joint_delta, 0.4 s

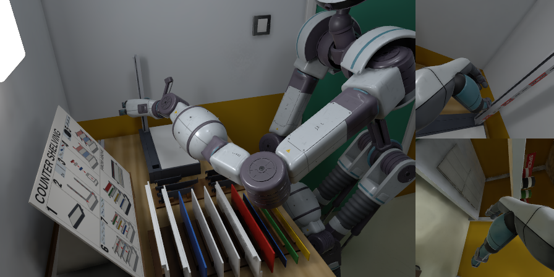R joints 50 0 -122 67 9 -109 108, 234 -2 364, -10 -67 -73, 98 -18 3, 119, tips 21 -14 152, 30 130 154, 6 130 154. L joints 87 25 -69 96 24 -36 118, 836 -187 1043, 16 -91 -39, -99 -17 -2, 33, tips 22 -33 152, 30 -84 154, 6 -88 154. Torso joints 454. Base. Camera 678 1016 1534, -9 -87 -48, -99 12 -3

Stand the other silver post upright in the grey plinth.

R501501500502500499500500t500500500i500500500m500500500 L621502387428649459375509t500506501i501495501m500499500 T499 B500500500
